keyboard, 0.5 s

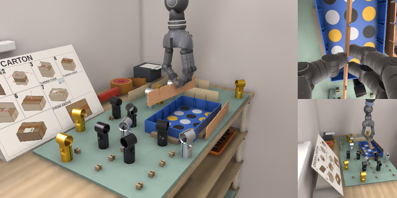R 100 300 901, 4 100 -8, 74 -9 -67, 0, tips 0 -10 175, 15 9 177, -15 9 177. Base. Camera 470, 0 38 93, 100 1 0

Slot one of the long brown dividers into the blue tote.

> d18 f45 w21 q7
